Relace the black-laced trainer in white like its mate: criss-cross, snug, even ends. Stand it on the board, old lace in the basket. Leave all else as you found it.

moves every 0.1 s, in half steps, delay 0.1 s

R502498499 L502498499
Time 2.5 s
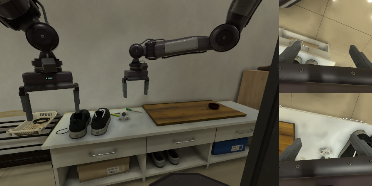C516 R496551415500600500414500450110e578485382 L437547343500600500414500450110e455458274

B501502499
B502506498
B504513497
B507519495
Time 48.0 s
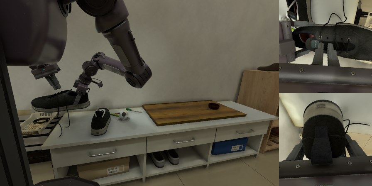C516 R407567438453588512525526407081e498520388 L388545430529593523406532486009e310482369

L489494514
L498498501500500500500
hold
L501500498500498500500
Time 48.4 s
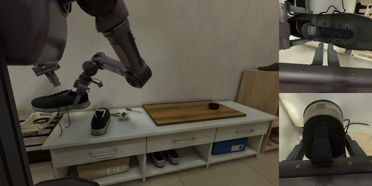C516 R407567438453588512525526407081e498520388 L385544434529593522407533484009e311480369

L499512488505482496500
L495526474512464490500
L492532465515454487500
L492532465515450487500
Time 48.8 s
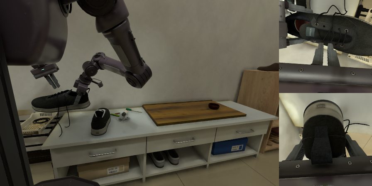C516 R407567438453587512525526407081e499520388 L384548430528590532413538469009e305486361

L492532467515450487500
L491532469515452487500
L494526479510468491500
L500520494503486497500
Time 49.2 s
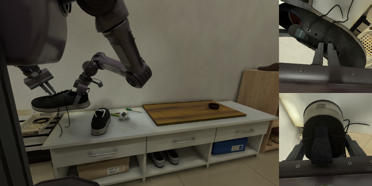C516 R407567438453588512525526407081e498520388 L382555423522584550433550445009e301493349

L504516507
L505516509500500500497
L504510505
hold
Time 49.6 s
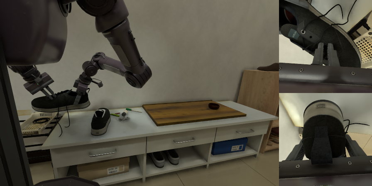C516 R407567439454588512525526407081e498520388 L383559425520583552435551443009e302495350

hold
hold
hold
hold
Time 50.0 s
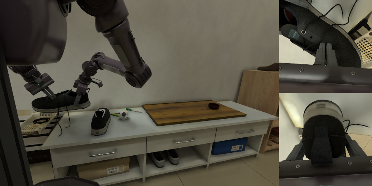C516 R407567439454588513525526407081e498520388 L383559425520583552435551444003e302495350

hold
L496492501e498490507
L492486502501504502500
L484484509497514505500
L475484516494524508500
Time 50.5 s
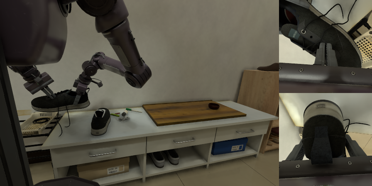C516 R406566439453587512524526407081e498520388 L382557425521583551433551445003e301492351

L469484522493528512500
L469486522493528512500
L474488526494522508500
L479490529497514505500
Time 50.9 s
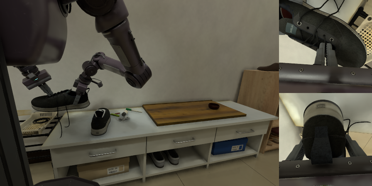C516 R406566439453587512523526406081e498520388 L376555429524588542420542458003e301488354

L485492521499506504500
hold
hold
hold
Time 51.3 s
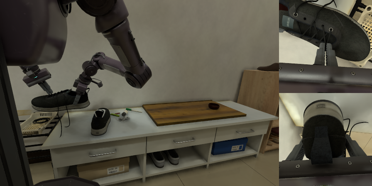C516 R406566439452587513523526406081e498520388 L374554433525589539417540461003e302487355

hold
L498496501502500499513
hold
hold
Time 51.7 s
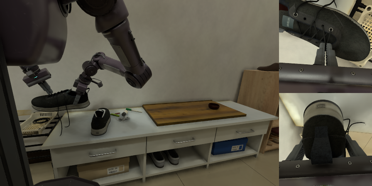C516 R406566439452587512523526406081e498520388 L374554432525588539417541461003e302487355

hold
hold
hold
hold
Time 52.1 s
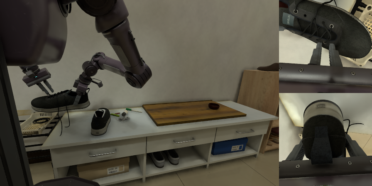C516 R407567438453587512525526407081e498520388 L374554433525588540417541461016e302487355

L503480495
L507452488501500502497
L519446488497510503500
L533464499491524505500e522474546
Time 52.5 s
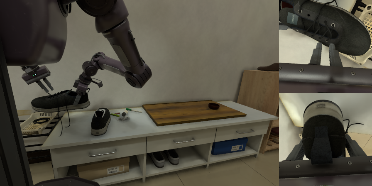C516 R407567438453588512525526407081e498520388 L375547431525588540417540462016e302485357

L542484508487536506497e536478560
L547492511485540506500
L537494506489530505497
L517496501495514504500
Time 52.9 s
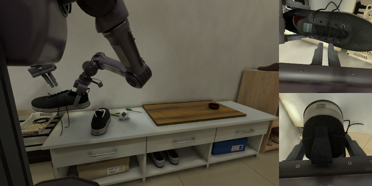C516 R407567439453588512525526407081e498520388 L384544433529593524408534482006e310481368

L503498497498504501504
L499498498
hold
hold
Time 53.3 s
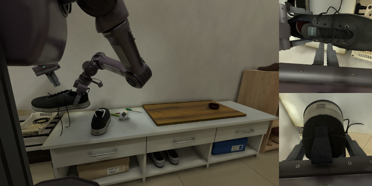C516 R407567438453588512525526407081e498520388 L385544433529593521407533484009e311480369

hold
L497510488504476493500
L496520478504454486500
L492524473506448484500
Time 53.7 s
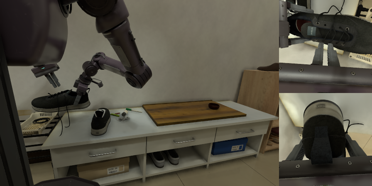C516 R407567438453587512525526407081e498520388 L385546431530591528413538469009e308484365

L493522475506450486500
L494518479504456486500
L497514482505464488500e491532463
L497514484504468491500e505570455
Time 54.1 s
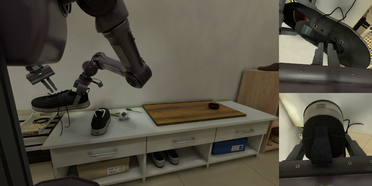C516 R407567438453588512525526407081e498520388 L383551427527587541432548444009e303491355

L497514484503466489500e526606440
L495516483503464489500e540614430
L493518483504466491500e538590430
L495520491502476493500e527554450
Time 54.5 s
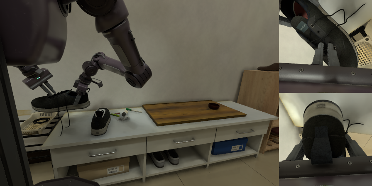C516 R407567438453588512525526407081e498520388 L382554423522584550453554430009e310512341

L500518500503488497500e517530474
L502518506502496499500e515520487
L506516507500500500497e515516495
hold
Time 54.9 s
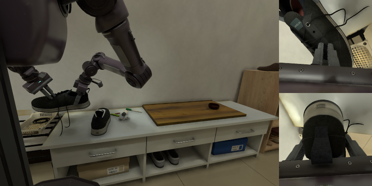C516 R407567439454588512525526407081e498520388 L382558424521583551458555428009e314517337

L502502501
L502500499500500500508
hold
L502498499502500499497
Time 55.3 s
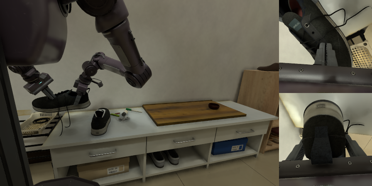C516 R407567439454588513525526407081e498520388 L382559425521583551458555428007e314518337

L502500499502500499497
hold
hold
hold
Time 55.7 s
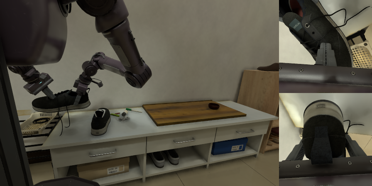C516 R407567439454588513524526407081e498520388 L382559425521583552458555428000e314518336

L500500500
hold
hold
L500500500500500500510
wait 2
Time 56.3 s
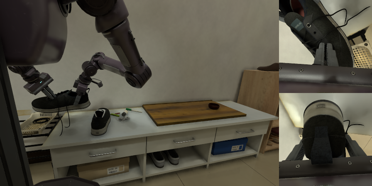C516 R407567438454588513525526407081e498520388 L382558425521583552458556428010e314518336

hold
L498494494e506504500
L496480487499504502500e512510499
L500470492497516505500e515506516
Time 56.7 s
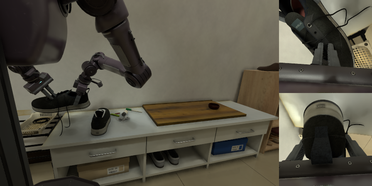C516 R406567439453588512525526407081e498520388 L382557424521583552458555428010e315519336

L504470507497536511500e512492549
L508472519496550516500e499468573
L509474522494554516500e485442584
L509474522494554516500e483424584
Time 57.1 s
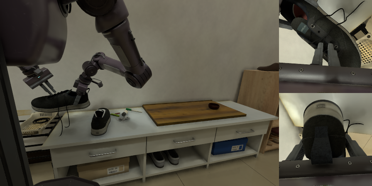C516 R407567438453588512525526407081e498520388 L383551426527586543434549443010e315512349

L506474521495554518500e488416579
L506474521495554518500e495414574
L506472521494554516500e504414572
L505478517495540512500e509436552
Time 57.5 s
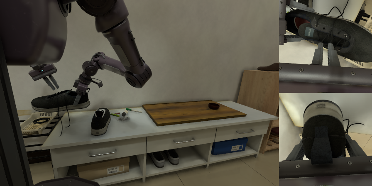C516 R407567438453588512525526407081e498520388 L385546432530592527411536474010e313494365

L502488508497518505500e507468525
hold
hold
hold
